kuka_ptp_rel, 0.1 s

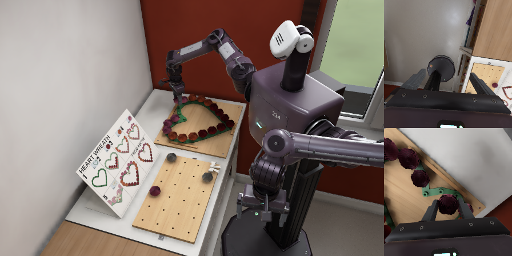R joints 71 108 -108 69 -58 18 -123, 143 -728 87, 0 1 -100, -5 -100 -1, 49. L joints 165 50 -141 126 -78 41 -165, 371 255 385, 0 0 -100, 72 -70 0, 110. Torso joints 806. Base. Camera 768 614 1213, -34 -65 -67, -87 50 -4

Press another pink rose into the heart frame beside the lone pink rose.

R: PTP_REL {A1 -0.55, A2 -0.97, A3 -0.54, A4 -2.39, A5 0.45, A6 1.58, A7 -0.85}
R: GRIP(34.6)
L: PTP_REL {A1 0.04, A2 0.05, A3 -0.02, A4 0.02, A5 -0.03, A6 -0.01, A7 -0.03}
